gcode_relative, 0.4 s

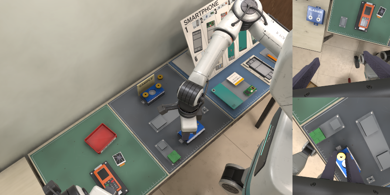R 381 -32 850, 0 0 -100, 48 -87 0, 24. L 421 390 1035, 0 0 -100, 0 -100 0, 128. Base. Camera 246 396 1743, 32 -47 -83, -87 -48 -6

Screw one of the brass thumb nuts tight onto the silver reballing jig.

T1 G91 G1 X0.0 Y0.0 Z0.0 A0.0 B0.0 C-41.9 S0.0
